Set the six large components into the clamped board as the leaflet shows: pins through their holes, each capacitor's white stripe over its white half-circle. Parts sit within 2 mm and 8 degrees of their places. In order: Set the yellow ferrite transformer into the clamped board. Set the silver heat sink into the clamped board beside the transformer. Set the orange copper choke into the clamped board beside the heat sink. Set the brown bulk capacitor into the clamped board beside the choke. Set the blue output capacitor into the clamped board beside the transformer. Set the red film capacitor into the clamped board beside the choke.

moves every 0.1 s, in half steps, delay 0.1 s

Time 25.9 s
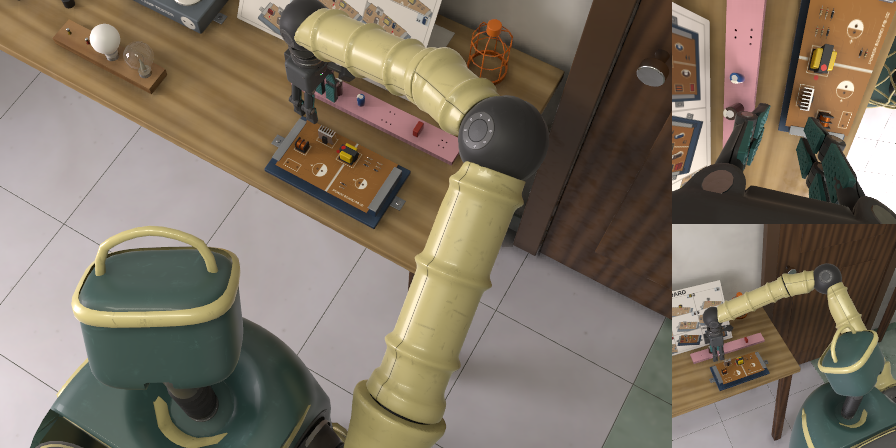C566 R471865482500600499437499423048e539760395

R534534566502516499500e489544529
R522530545502510499500
R511520526502506499500
R504510511
R502504506
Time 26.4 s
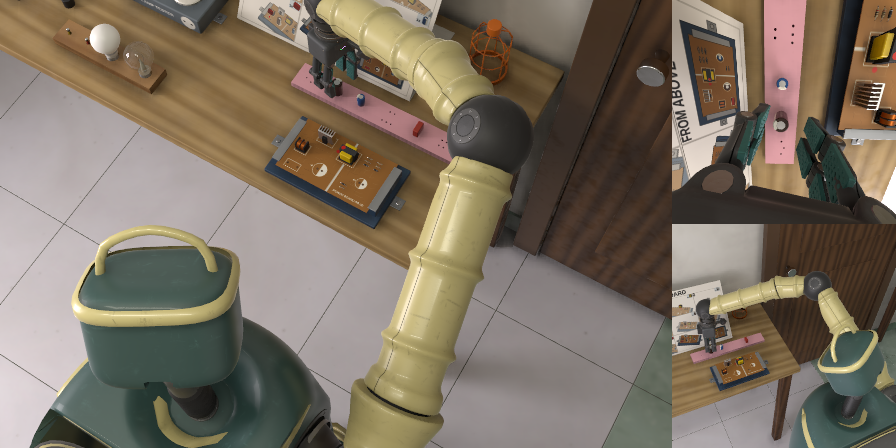C566 R480872498500600499428499431048e537771402

hold
hold
hold
R499506498500500500483
R500516500
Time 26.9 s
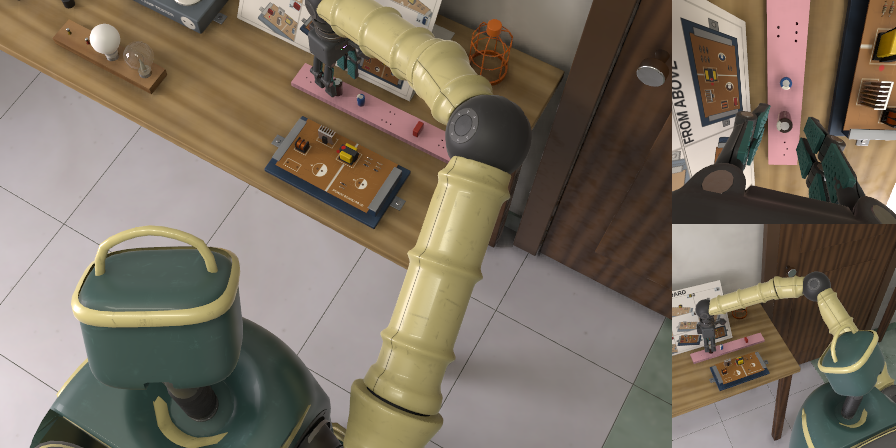C566 R480873499500600500428500431048e536771402

R498524501
R498528501
R499524498
R502518499
R500510500
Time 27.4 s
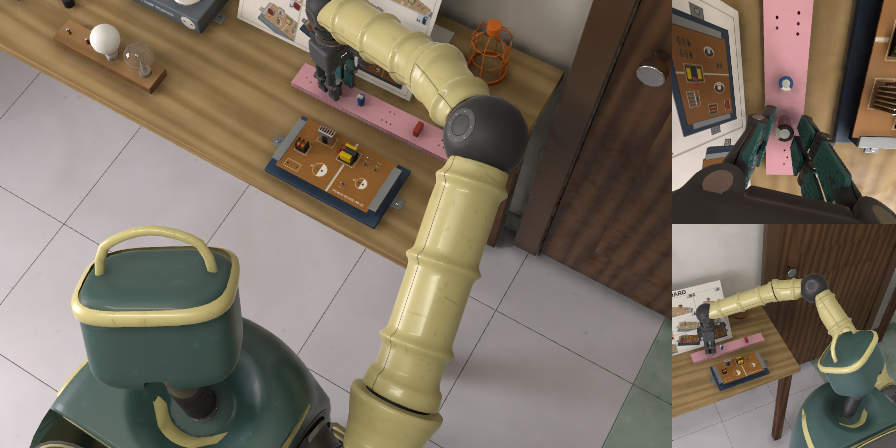C566 R480879499500600500428500431031e536773404

R498504501500500500479
hold
hold
hold
R499498498
R499486498
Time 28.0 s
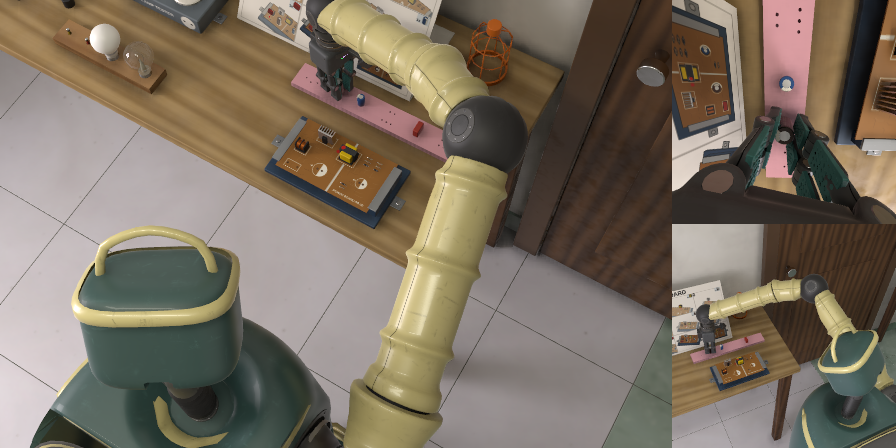C566 R480880499500600500428500431019e536774404

R499470498500502500500e504486492
R497446486500514500500e504466482
R496430472500528500500e502442470
R491432452500550500500e497426461
R485448433499568498500e491418457
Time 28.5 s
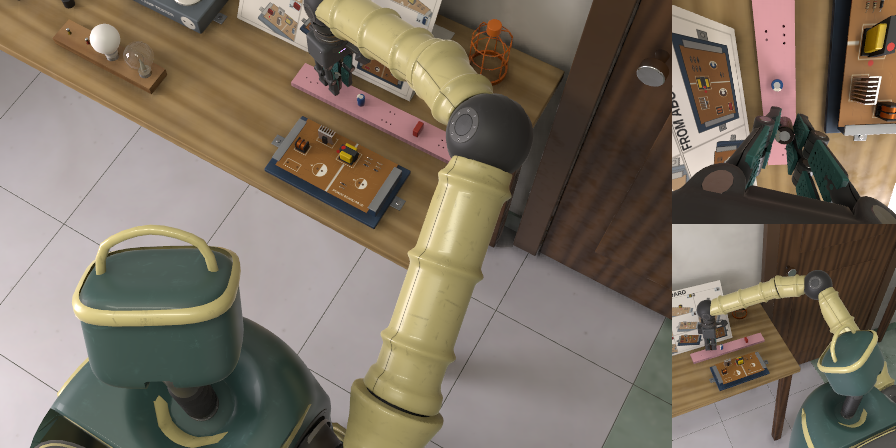C566 R479870496500600500421500439019e536766400

R482472415499582498500e483412451
R480488401498592501500e472408446
R481498392498598501500e459408445
R481500392498598501500e446410443
R483510404498592501500e438424452
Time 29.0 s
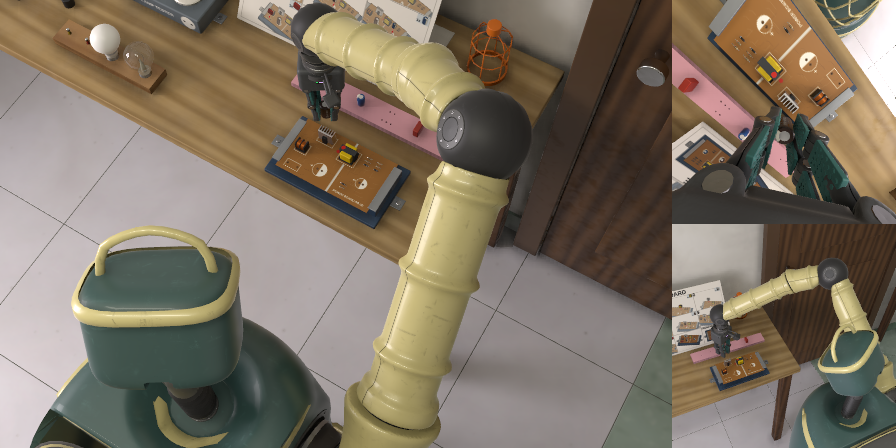C566 R475863472500600501401500512019e530742386

R484520419498582501500e437442465
R488534443497560499500e446468485
R493542462497540499500
R497536480500522500500
R497522492
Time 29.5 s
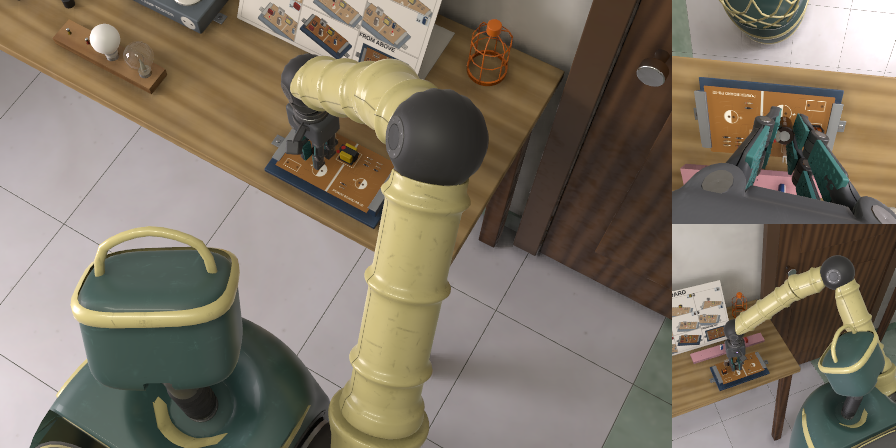C566 R471869453500600500429500570019e515729378

R499512498
hold
R498502501
hold
hold
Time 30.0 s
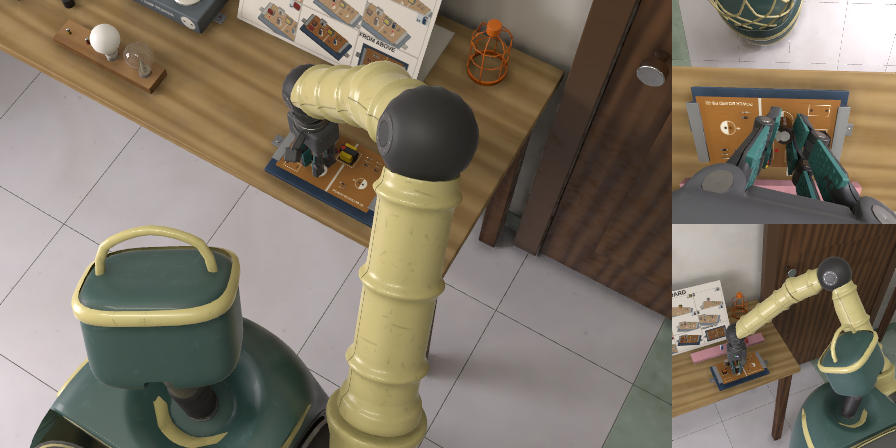C566 R471873452500600500431500573019e513729379

hold
R502502499
R504506499
R502508499500498500500
R500506500
R500504500
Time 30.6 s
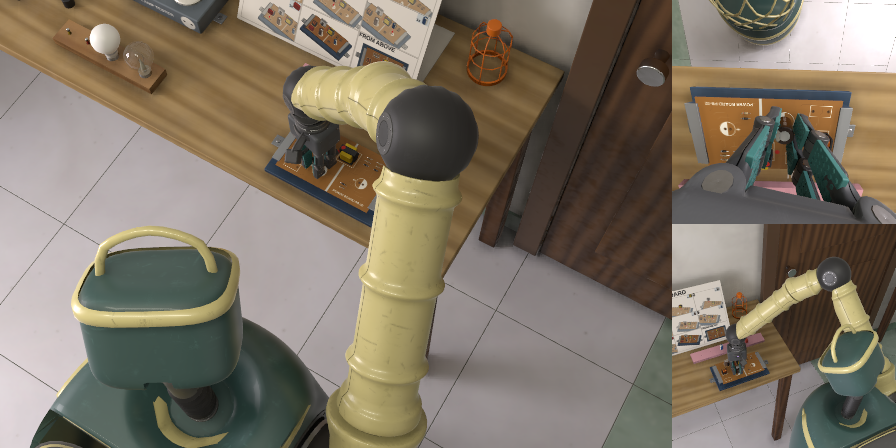C566 R471874452500600500431500572019e513730380

R500504500
R500504500
R500504500
R500502500
hold
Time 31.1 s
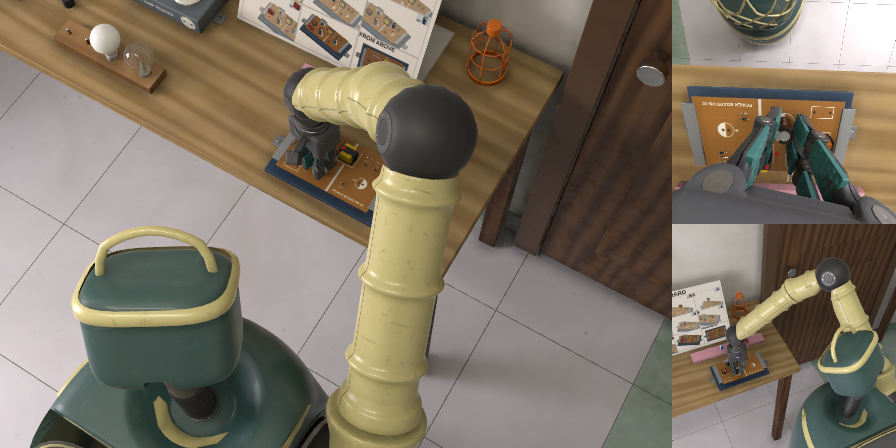C566 R471875452500600500431500572019e513730381

hold
R500502500
R498504501500500500515
R498504501500500500509
hold
hold
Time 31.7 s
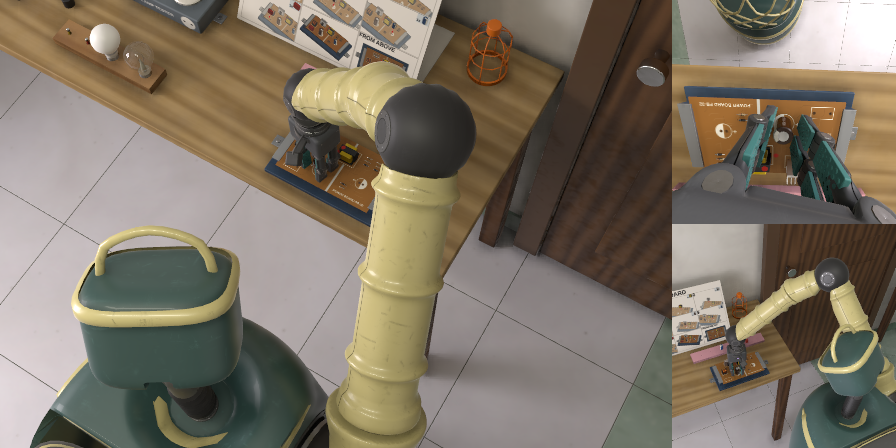C566 R471876452500600500431500572029e513731381

R500498500
R500490500
R500478500
R501464502
R505458507500502500519e517488481
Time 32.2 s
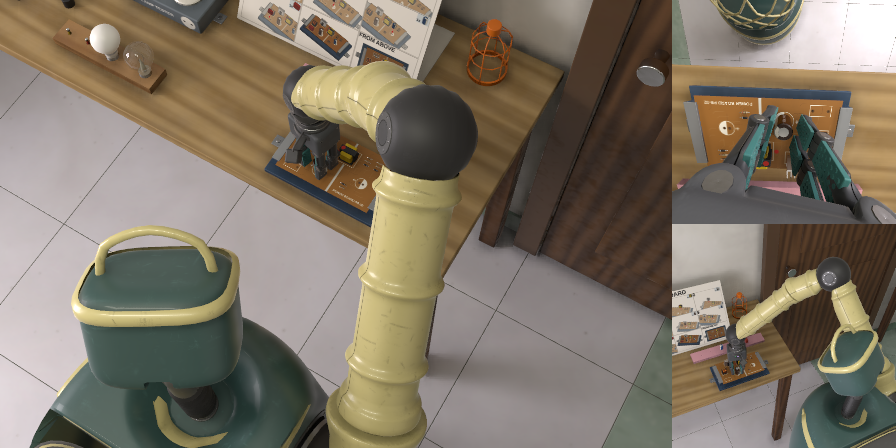C566 R471873452500600500431500572028e513730380

R512466523498506501500
R524480544498508501500
R536492570500512500500
R544500588500518500500e511538536
R553508600500520500500e514550546
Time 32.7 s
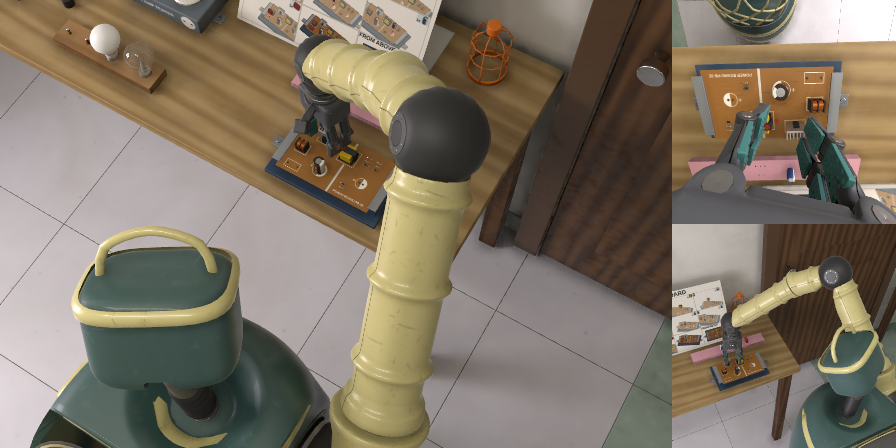C566 R477866464500600500437500577048e517731380

R556516605502522499500e510558552
R549528595502520499500e505560551
R540536577501516497500e502558548
R527532552501510497500e499542534
R514522529e498524518
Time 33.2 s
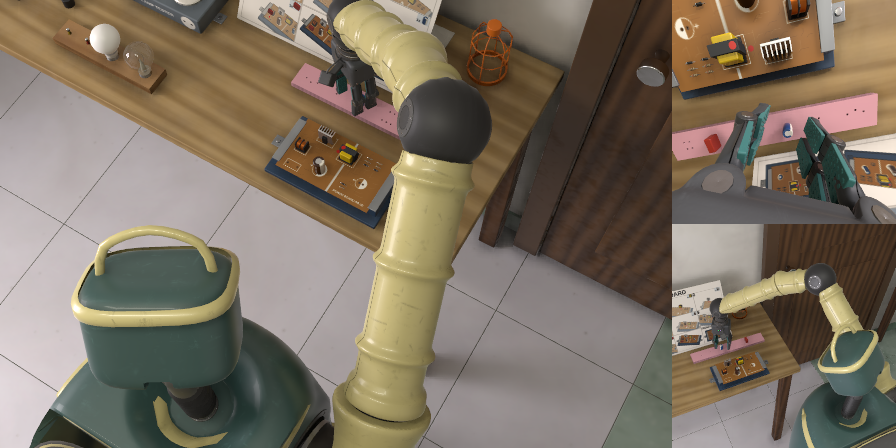C566 R490873489500600499451501587048e520746393

R505510513502502499500e496512508
R500502506
R499502503
hold
R500500500
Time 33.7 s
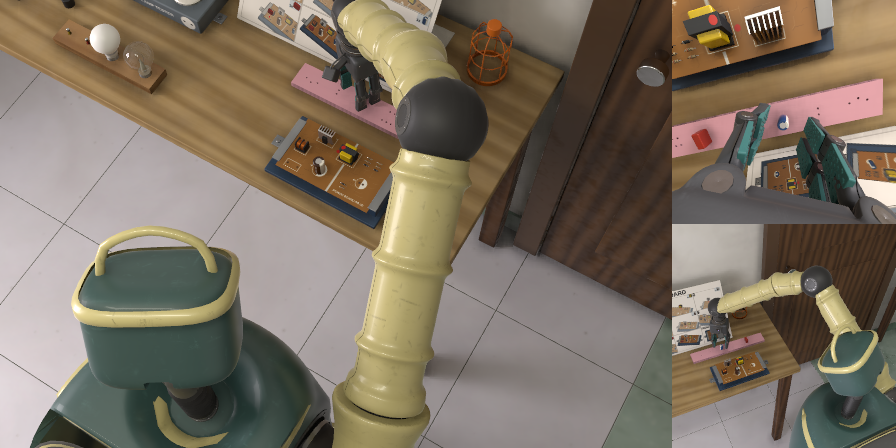C566 R491875492500600499452501588048e519750396

hold
R500500500500500500477
R500510500
R501518497
R501526497
R500526500
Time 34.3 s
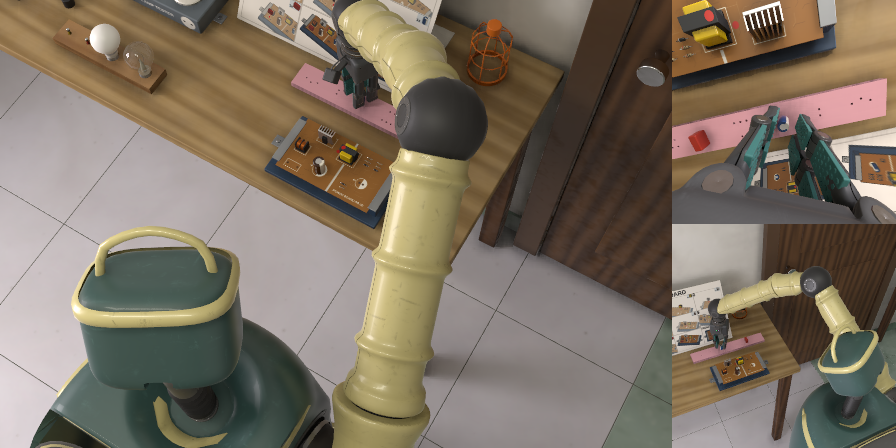C566 R492877492500600500452500588025e519751397

R500518500
R502508499502500499476
R499502498
hold
hold
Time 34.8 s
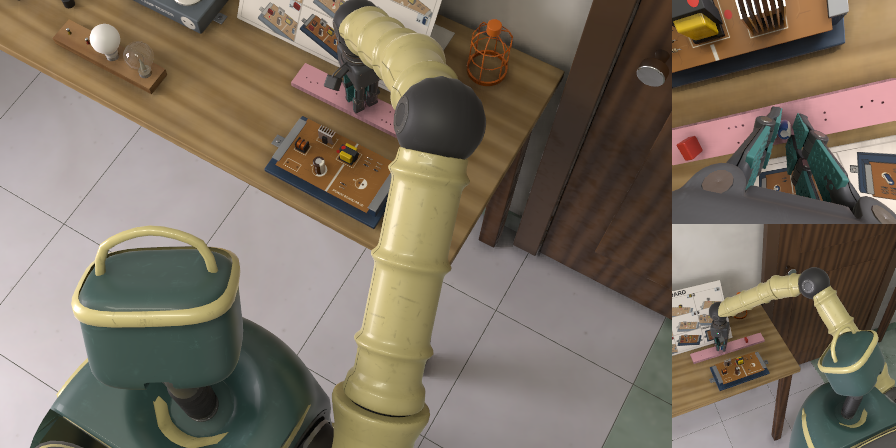C566 R492881491500600500452500588012e519753398

R501498502
R500486500
R500470500500498500500
R501446496500486500500
R500432489498472501500e529472473
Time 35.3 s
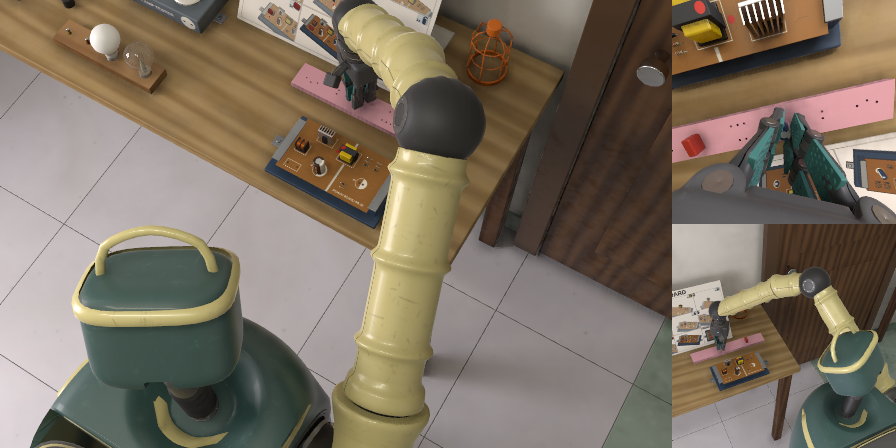C566 R492878491500600500452500588011e519751397

R500440481498450501500e543480472
R501462474498432501500e550490474
R501486466498414501500e560502477
R500496458499404503500e569508478
R499500449499398503500e572510475
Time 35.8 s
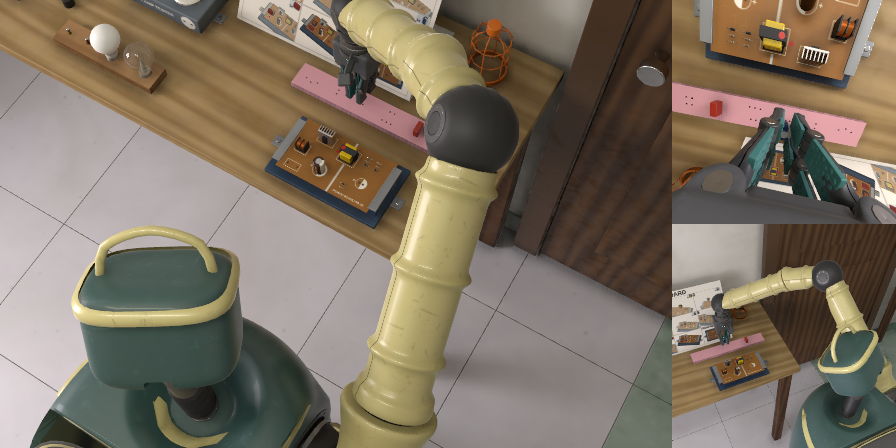C566 R492866486501600500414500551011e530746390

R498500441500398500500e570510471
R497500433500398500500e571512468
R498500429498398501500e573512466
R500500428498398501500e571516466
R498500429498398501500e566520466
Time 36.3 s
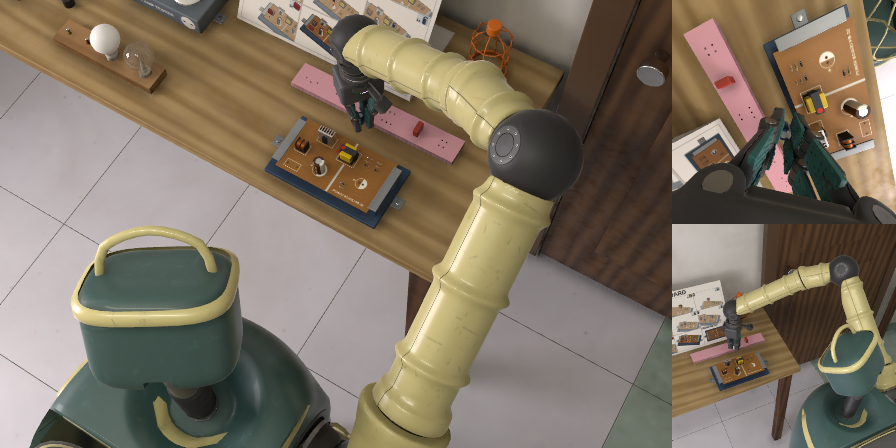C566 R491866469500600501409501459011e549749382

R499500432498398501500e563524469
R499500437498398501500e560528472
R498500448498398501500e556532478
R498502454498400501500e549534483
R499508462498410501500e540534488
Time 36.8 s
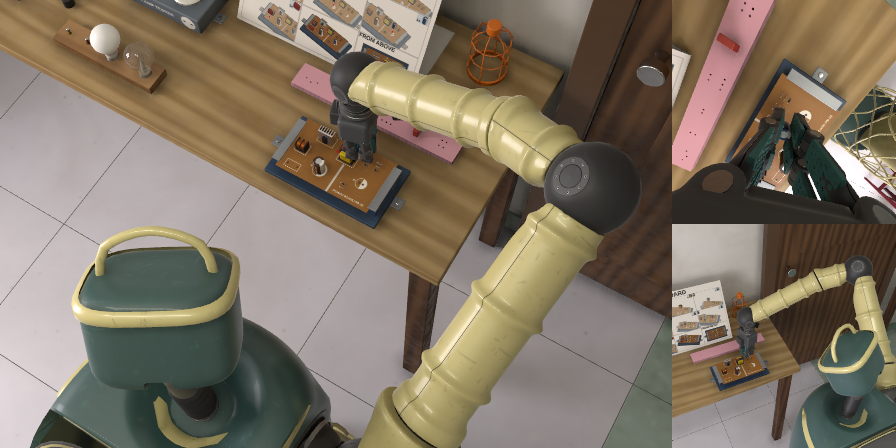C566 R491866452500600501482501402011e566755373

R498514471498422501500e531534493
R499528479498442501500e522532503
R500536487500462500500e513528508
R500532494500480500500
R499520496
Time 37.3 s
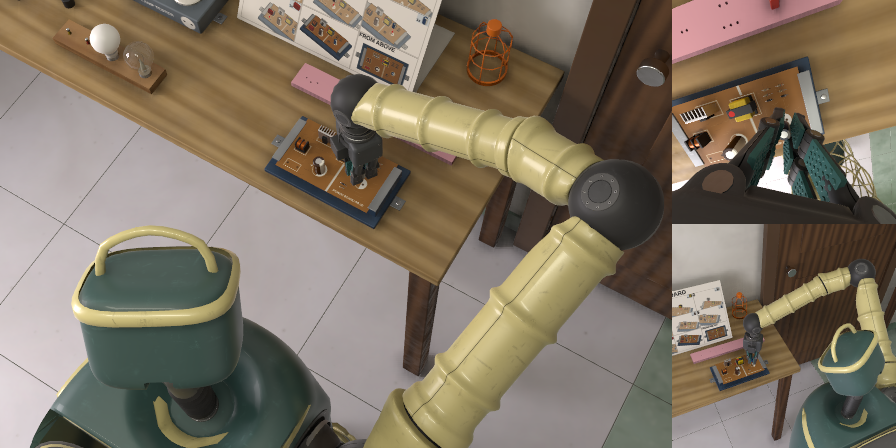C566 R491871444500600500545500410011e574764372

R500510500
R498506501500500500500
hold
hold
hold
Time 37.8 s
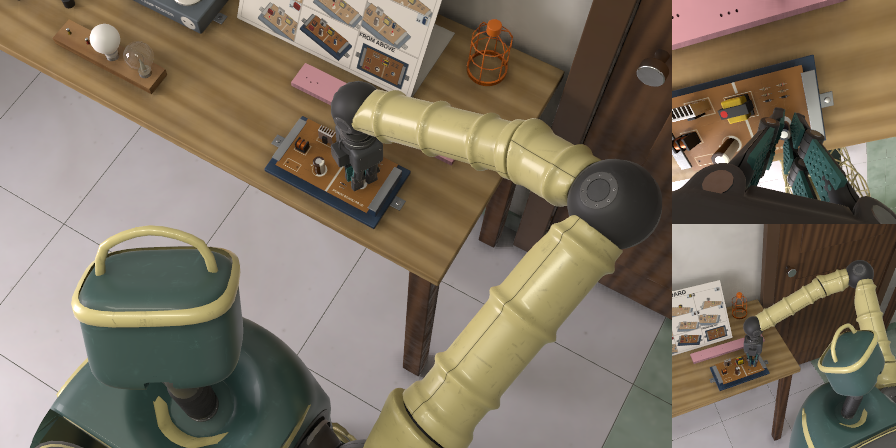C566 R491874444500600500547500412011e574765373

R498500501500490500500
R498502501500478500500
R497502499500474500500
R499502498500476500500
R500504500500486500500
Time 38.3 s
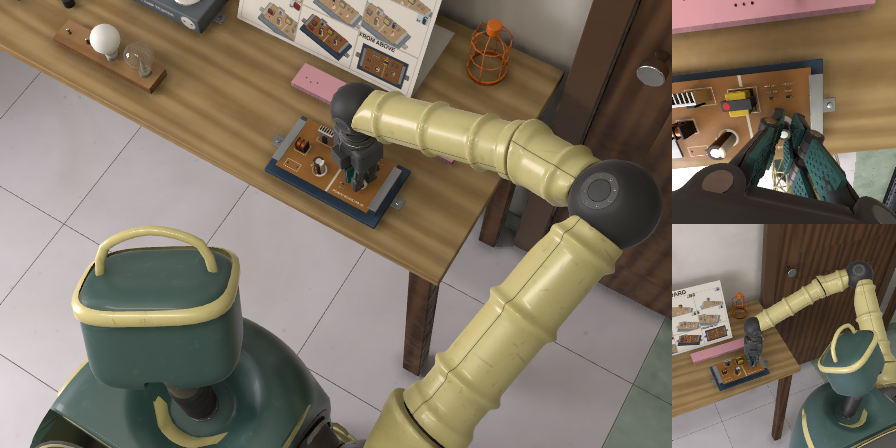C566 R491875444500600500560500420011e574766374

R500504500
R500504500e504508501
R500504500
R500504500
R500504500
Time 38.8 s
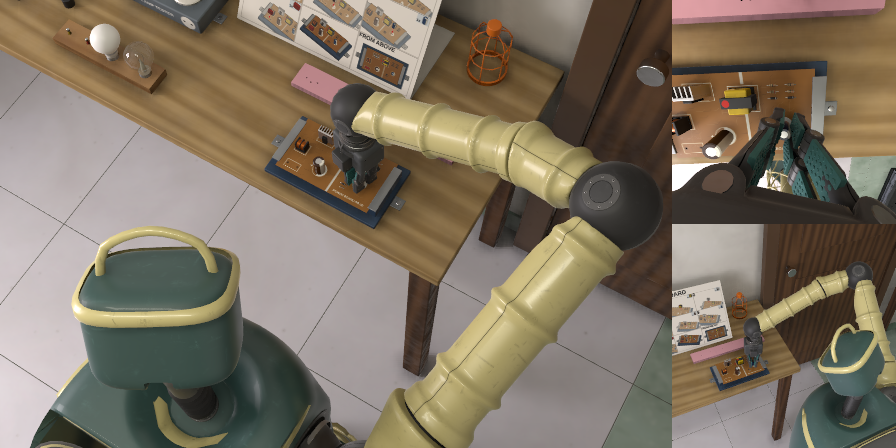C566 R491876444500600500563500423011e575768374

hold
R500502500
hold
hold
R498502501
R500504500500500500514
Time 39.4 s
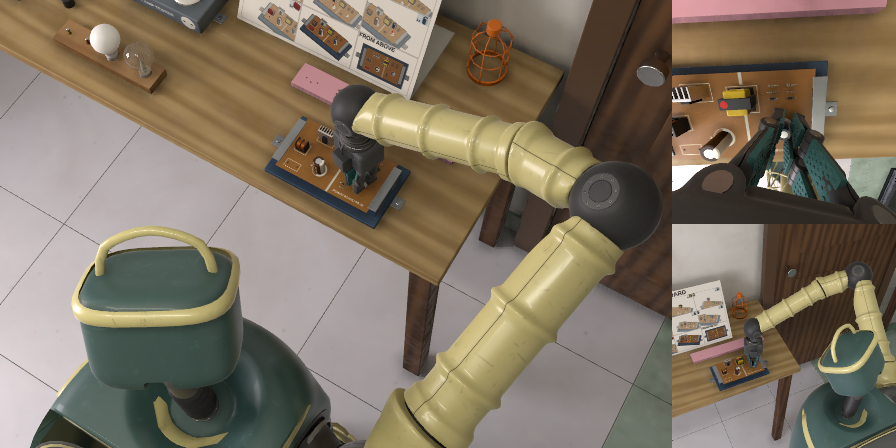C566 R491877444500600500563500423011e575768374

R500502500500500500511
hold
hold
hold
R499490498
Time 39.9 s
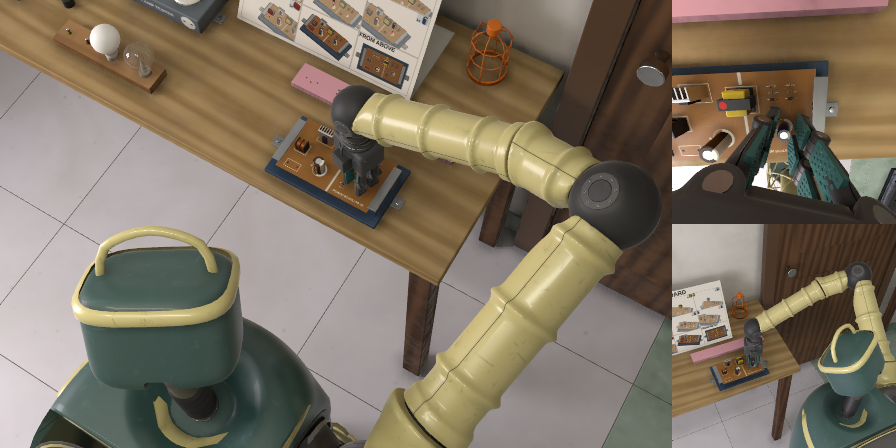C566 R491877444500600500563500423022e575769375

R500478500500498500525
R508466510500496500500
R521462522500494500500e511498488
R541474543500488500500e516512492
R558490562500482500500e517526500
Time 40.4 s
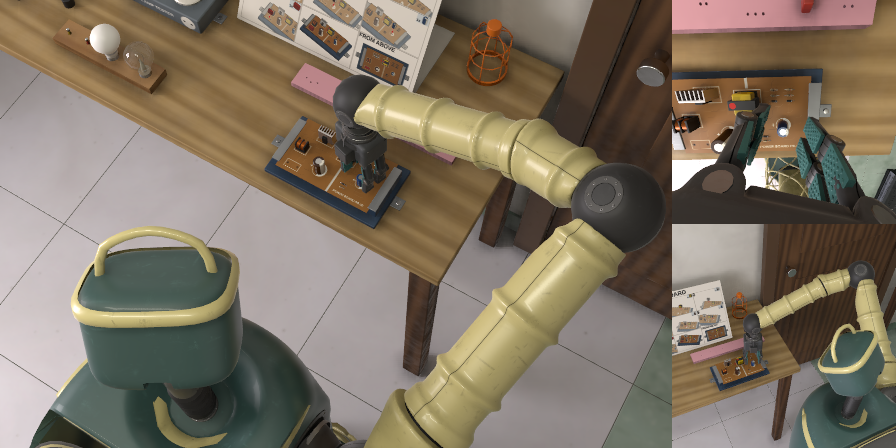C566 R493871446500600500565500424047e576767372

R572502578500474500500e515538507
R582510588500470500500e513544512
R580522582500474500500e510546516
R569532569500478500500e507546519
R546528547502484499500e503534516
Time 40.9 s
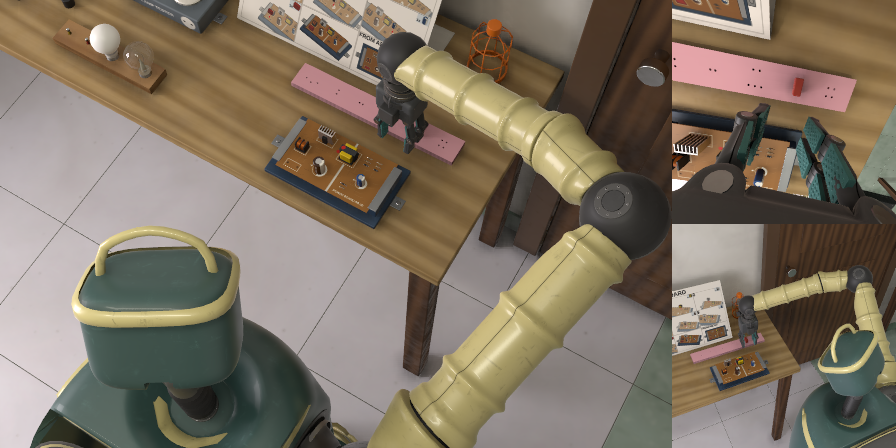C566 R512871467499600499581500441047e580777374

R527518529502492499500
R511510513
R505506507501498497500
R499502503
hold
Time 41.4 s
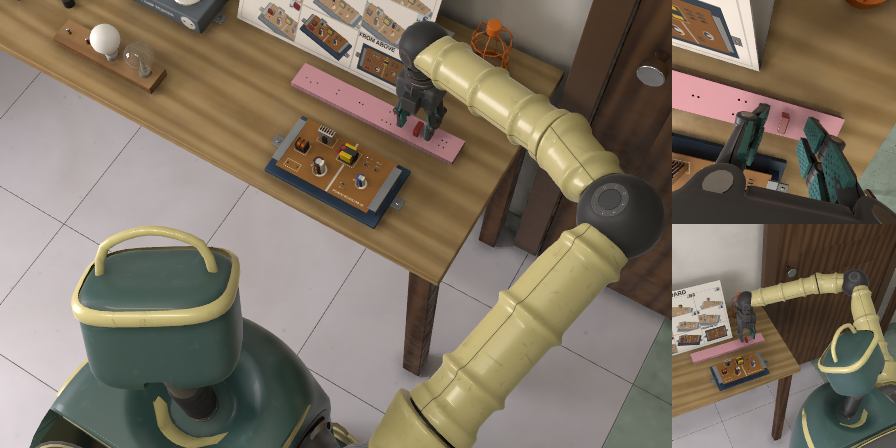C566 R520876474500600500585500447047e580782377

hold
hold
R499508498500500500476
R497516499500498500500
R497522499
